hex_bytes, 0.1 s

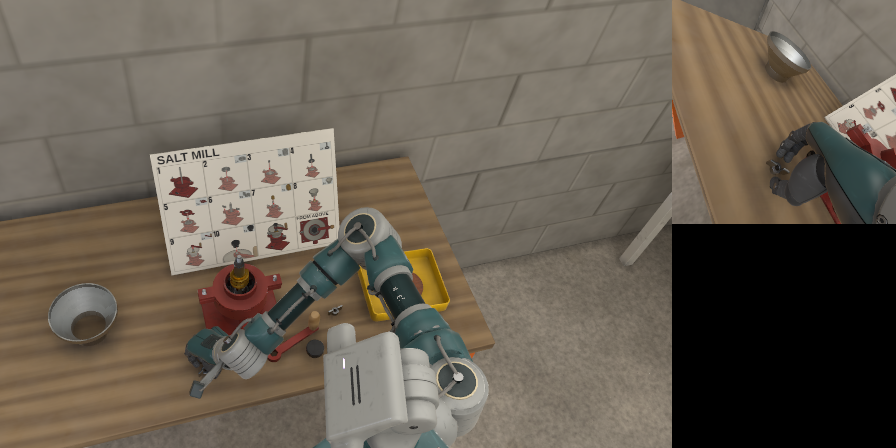R -145 1371 617, 1 100 1, -75 0 66, 28, tips 15 25 125, 23 68 125, 6 69 126, -10 40 66, -22 39 60. Base. Camera 2153, 8 80 60, 100 -10 0

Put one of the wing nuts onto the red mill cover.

800804826800800800B42800800800800800800800800800800800800800800800800800800
